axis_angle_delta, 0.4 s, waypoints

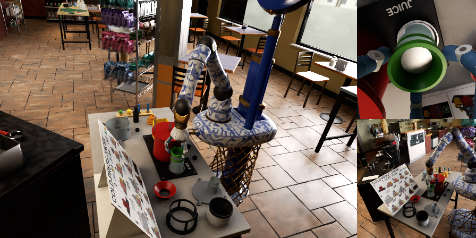R 404 230 127, 0 0 -100, 77 64 0, 71, tips 0 -43 146, 39 22 146, -38 21 147. Base. Camera 803 1134 878, -34 -80 -50, -94 34 9

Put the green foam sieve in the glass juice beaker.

position: 0.1 0.0 2.0; rotation: 0.58 0.78 0.25 0.2; gripper: 7.6; thumb: 0.0 -0.3 0.0; index: 0.3 0.1 0.0; middle: -0.3 0.2 0.0
base: 0.0 0.0 0.0
